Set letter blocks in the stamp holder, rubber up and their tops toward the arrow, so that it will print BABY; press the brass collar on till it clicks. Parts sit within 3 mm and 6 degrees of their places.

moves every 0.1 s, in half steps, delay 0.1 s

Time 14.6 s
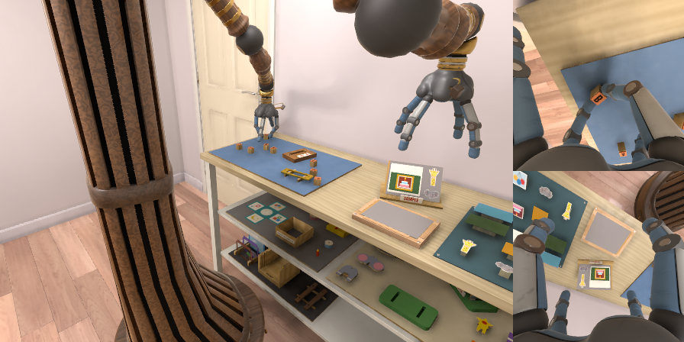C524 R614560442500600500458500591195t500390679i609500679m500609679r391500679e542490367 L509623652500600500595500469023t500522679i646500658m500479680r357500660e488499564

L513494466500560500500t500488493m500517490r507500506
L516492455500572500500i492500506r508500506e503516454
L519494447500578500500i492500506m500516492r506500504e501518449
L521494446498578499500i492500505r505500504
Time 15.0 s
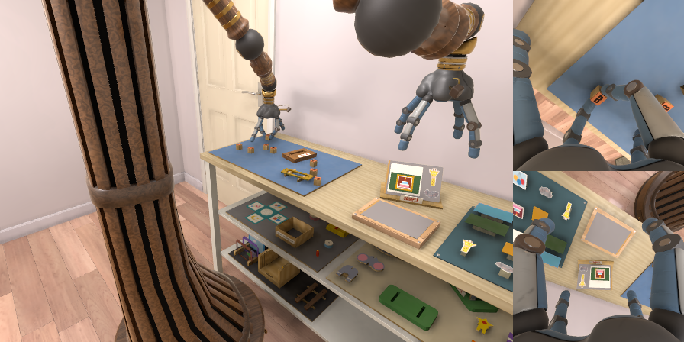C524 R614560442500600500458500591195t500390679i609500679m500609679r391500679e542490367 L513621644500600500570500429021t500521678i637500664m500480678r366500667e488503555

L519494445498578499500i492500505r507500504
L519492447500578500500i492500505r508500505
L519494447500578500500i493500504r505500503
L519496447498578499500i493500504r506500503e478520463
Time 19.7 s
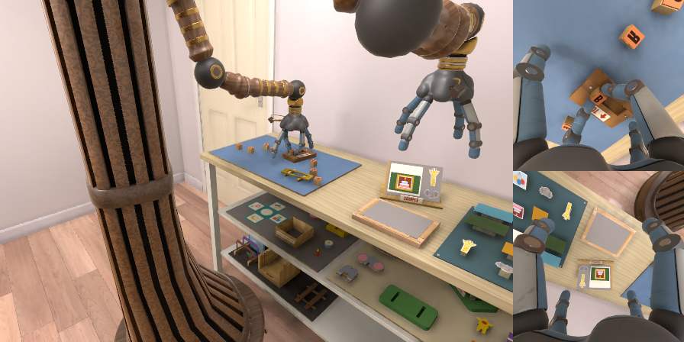C524 R615560442500600500458500591195t500390679i609500679m500609679r391500679e542490367 L539620580500600500446500584024t500522679i616500677m500478679r383500677e453526524

L497488501t500509500i512500494m500491500r488500493
L497478497t500508501i517500491m500491501r483500490
L501462487500496500500i521500487r478500486
L507452472500490500500i519500487r482500488
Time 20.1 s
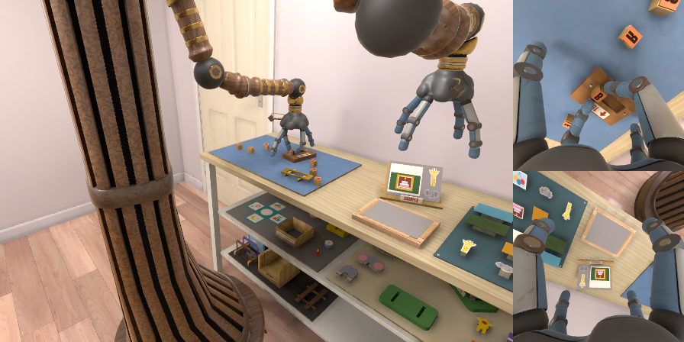C524 R615560442500600500458500591195t500390679i609500679m500609679r391500679e542490367 L539616579500600500445500584040t500531679i628500671m500471679r371500670e451526524

L516462444500484500500i513500490r487500490
L523480414500480500500i509500493m500499500r493500494
L529494398500478500500r497500497
L532500390500478500500r495500496e511496468
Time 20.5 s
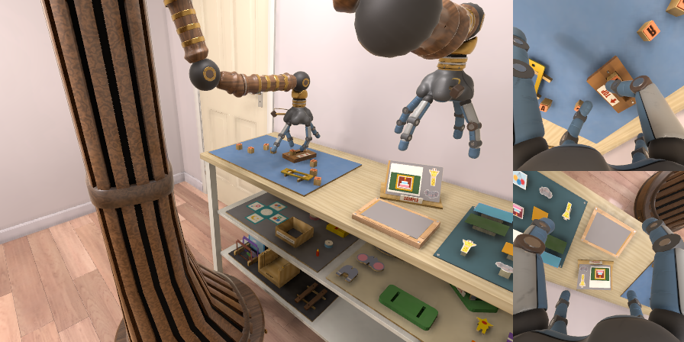C524 R614560442500600500458500591195t500390679i609500679m500609679r391500679e542490367 L543610565500600501435500576043t500532679i644500659m500469679r358500661e448527521

L533504388498478499500i501500499r497500497
L531508390497478501500r496500496
L527516403497480501500
L524520417498482499500
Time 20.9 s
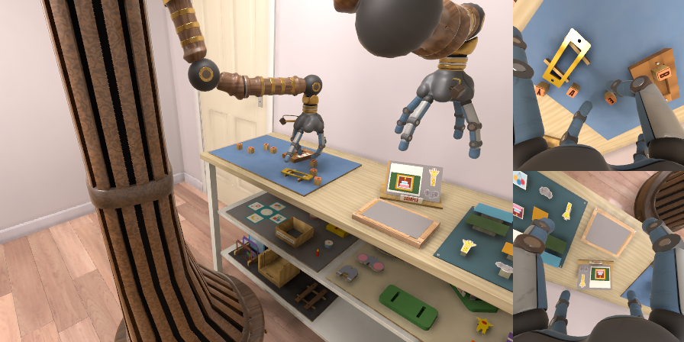C524 R615561442500600500458500591195t500390679i609500679m500609679r391500679e542490367 L550611543500600501424499565044t500532679i646500658m500468679r356500659e450526516

L512516447498486499500
L506508474498492499500
L499504491
hold
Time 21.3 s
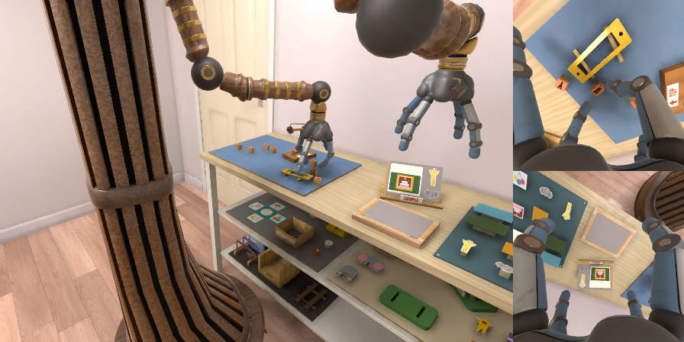C524 R615560442500600500458500591195t500390679i609500679m500609679r391500679e542490367 L554615530500600500417500556044t500532679i646500658m500468679r354500657e453525512

hold
hold
hold
hold
L497498503
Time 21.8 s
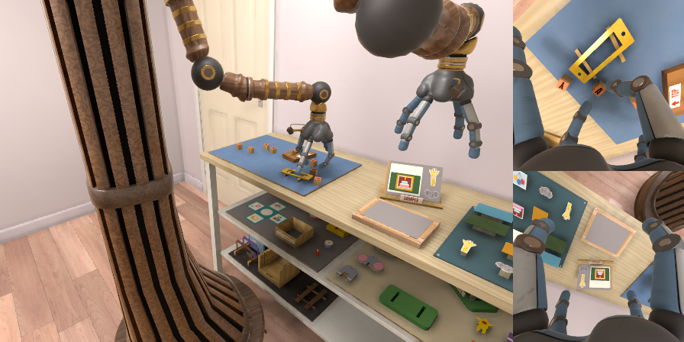C524 R615560442500600500458500591195t500390679i609500679m500609679r391500679e542490367 L554615530500600500417500556044t500532679i646500658m500468679r354500657e453525512

hold
hold
L497498501
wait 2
L500504500t500495500m500505500
L504512500501500498500
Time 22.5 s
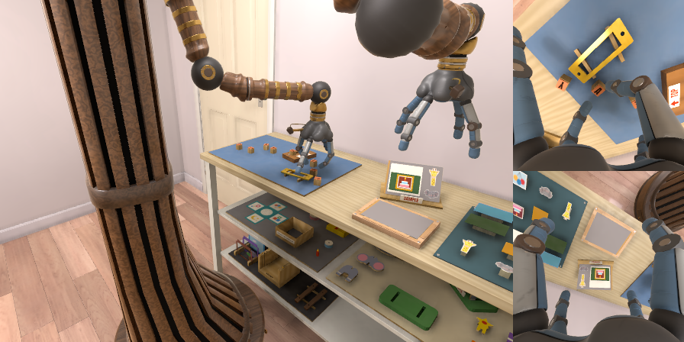C524 R615560442500600500458500591195t500390679i609500679m500609679r391500679e542490367 L554615530500600500417500556044t500532679i646500658m500468679r354500657e453525512

L504526500t500495500m500506500
L502534501t500495500m500506500
L499526502t500495500m500506500e520492488
L497516501t500495500m500506500e514494491
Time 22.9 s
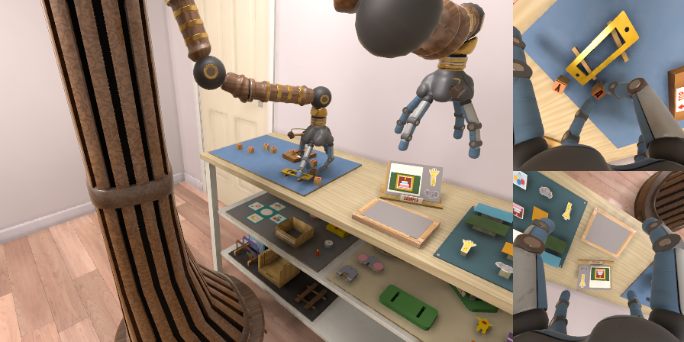C524 R615560442500600500458500591195t500390679i609500679m500609679r391500679e542490367 L555621530500600500417500556030t500525679i646500658m500475679r354500657e456524511

Lt500495500m500506500
Lt500495500m500506500
Lt500497498m500505497r501500501
L497494503500494500500t500493496i496500503m500512493r505500505
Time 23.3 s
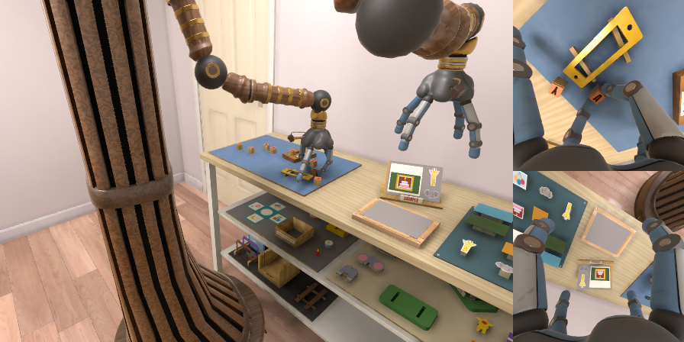C524 R614560442500600500458500591195t500390679i609500679m500609679r391500679e542490367 L555622530500600500417500556023t500521680i646500658m500479681r354500657e456524510

L496476511500476500500t500489493i493500506m500518489r507500506
L493456523500458500500t500488493i492500506m500518489r508500506
L490440537500440500500t500487493i492500506m500518490r508500506
L487434551500426500500i492500506r508500506
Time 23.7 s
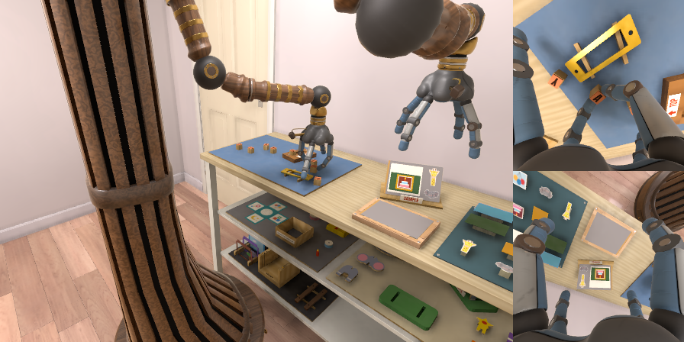C524 R615561442500600500458500591195t500390679i609500679m500609679r391500679e542490367 L555617532500600500409500541021t500520679i640500662m500480679r360500663e454524511

L486450557500420500500i492500505r508500505e507496492
L485472559500418500500i492500505r508500505e515494489
L486486557500418500500i492500505r508500505e521492491
L486494557500420500500i492500505r508500505e524492492
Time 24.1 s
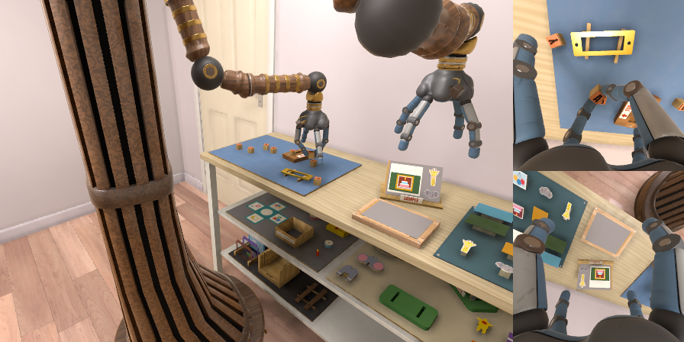C524 R614560442500600500458500591195t500390679i609500679m500609679r391500679e542490367 L552607546501600500403501475020t500520678i629500670m500480679r371500670e454524510

L485498559500420500500i492500505r508500505e527490491
L485500559500420500500i491500504r508500504e530488490
L485500559500420500500e534486490
L484500558502418501500i494500502r504500502
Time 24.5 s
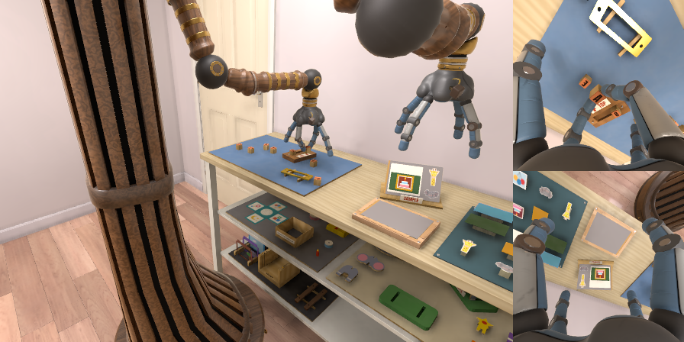C524 R615560442500600500458500591195t500390679i609500679m500609679r391500679e542490367 L550606557500600500430500428020t500520678i621500675m500480679r379500675e458523509

L485502559502420501500r504500502
L486506557500420500500
L485512559501420498500
L486514557503420499500e549476500
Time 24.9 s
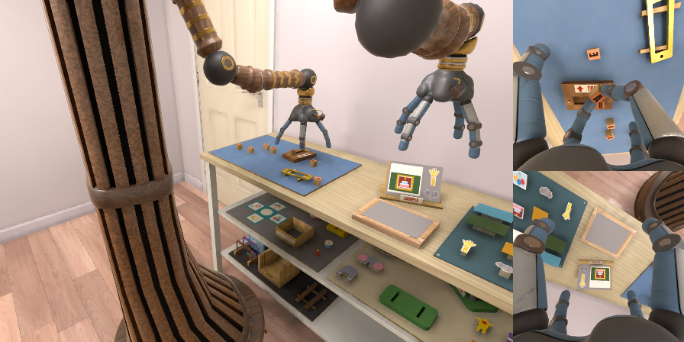C524 R615560442500600500458500591195t500390679i609500679m500609679r391500679e542490367 L547607570500600500486500401020t500520678i616500676m500480679r384500677e465520507

L487512551502422501500e551474501
L488510541500430500500e545476505
L491508529503452499500e531484504
L494504515503474499500e518490503
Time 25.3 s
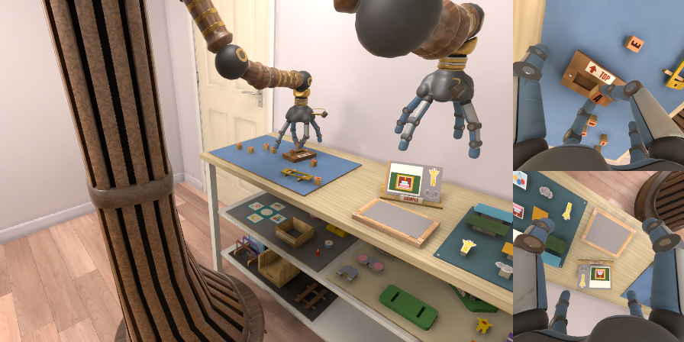C524 R615560442500600500458500591195t500390679i609500679m500609679r391500679e542490367 L545611582500600499548499412020t500520678i616500676m500480679r384500677e476514508

L496500505502490501500e509496504
hold
L497498501500500500500
hold
